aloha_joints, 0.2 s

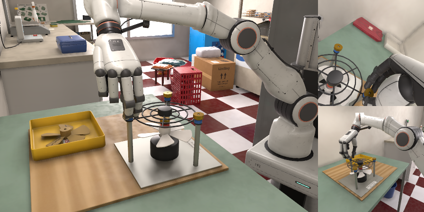R joints 33 39 43 -8 127 -136, 645 -221 992, -2 0 -100, 42 91 0, 17, tips 21 48 176, 33 85 177, 9 87 178, -14 57 89, -30 57 80. Torso joints 316. Base. Camera 1065 313 1272, -65 -66 -37, -71 70 0
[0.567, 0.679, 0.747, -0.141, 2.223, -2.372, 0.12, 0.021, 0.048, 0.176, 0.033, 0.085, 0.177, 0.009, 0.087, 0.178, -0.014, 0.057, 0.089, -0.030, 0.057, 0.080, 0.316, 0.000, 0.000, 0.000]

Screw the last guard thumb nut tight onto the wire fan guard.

[0.579, 0.505, 1.020, 0.056, 1.855, -2.021, 0.01, 0.025, 0.083, 0.162, 0.031, 0.070, 0.171, 0.008, 0.067, 0.169, -0.014, 0.057, 0.085, -0.029, 0.058, 0.077, 0.316, 0.000, 0.000, 0.000]
